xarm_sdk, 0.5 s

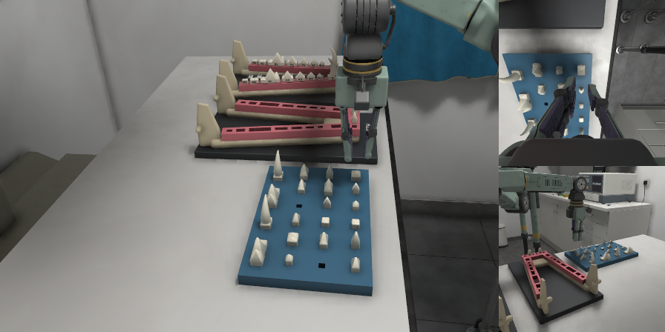R 546 181 100, 0 -1 -100, -100 4 0, 21. Camera 599 960 538, 16 -84 -52, -99 -15 -7
arm.set_servo_cartesian([546.0, 180.6, 100.0, 179.7, -0.5, -92.4])
arm.set_gripper_position(150)

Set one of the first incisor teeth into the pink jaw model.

arm.set_servo_cartesian([547.0, 210.7, 72.8, 180.0, 0.0, -92.5])
